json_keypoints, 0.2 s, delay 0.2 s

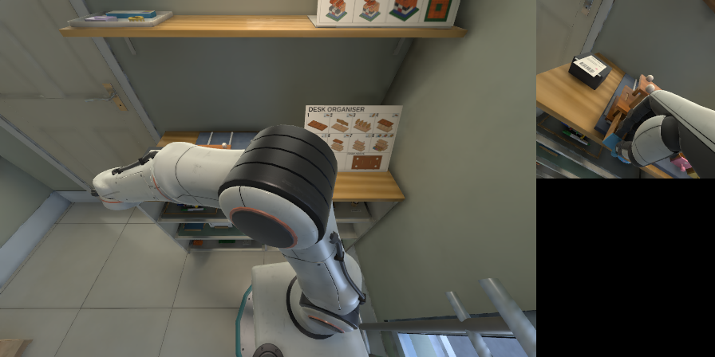R 463 440 86, 10 -3 -99, 98 -16 11, 0, tips 21 55 177, 34 76 178, 9 76 178, -14 61 80, -31 59 72. Base. Camera 17 149 655, 64 -8 -77, -12 -99 0
{"arm": {"points": [450.6, 444.0, 205.3, 453.1, 441.6, 84.9, 472.9, 438.4, 87.1], "thumb": [21.2, 54.5, 176.9], "index": [33.9, 76.3, 178.0], "middle": [8.5, 75.5, 178.4], "ring": [-14.3, 60.8, 79.6], "little": [-31.1, 59.3, 72.0]}, "base": [0.0, 0.0, 0.000]}

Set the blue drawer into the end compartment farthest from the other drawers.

{"arm": {"points": [457.2, 441.7, 204.8, 460.7, 438.9, 84.5, 480.4, 436.6, 86.8], "thumb": [21.4, 66.8, 172.9], "index": [32.5, 69.9, 175.6], "middle": [8.2, 69.6, 175.7], "ring": [-14.7, 60.9, 79.4], "little": [-30.5, 59.3, 71.9]}, "base": [0.0, 0.1, 0.000]}
